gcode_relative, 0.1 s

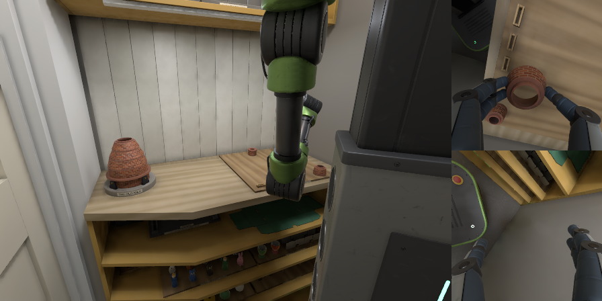R 310 -108 737, 45 9 -89, 89 -4 45, 126, tips 0 -75 146, 12 74 147, -12 74 147. L 473 244 920, 0 0 -100, 53 85 0, 56, tips 0 36 145, 12 -37 146, -12 -38 146. Base. Camera -437 160 1239, 87 37 -32, 39 -92 0

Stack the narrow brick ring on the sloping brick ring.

T2 G91 G1 X-11.4 Y20.0 Z6.5 A-0.1 B0.0 C1.9 S40.9
